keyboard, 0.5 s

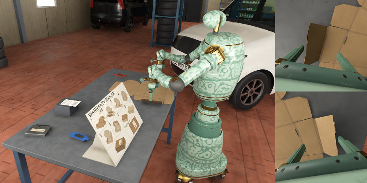R 233 705 1867, -1 100 -5, 22 5 97, 110. L 139 705 1433, 2 100 5, 23 -6 97, 110. Base. Camera 1571, 2 43 90, 100 -4 0

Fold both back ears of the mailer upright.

R> a94 r26 w8 k1 j5 L> a90 r26 w33 i3 q1 j4
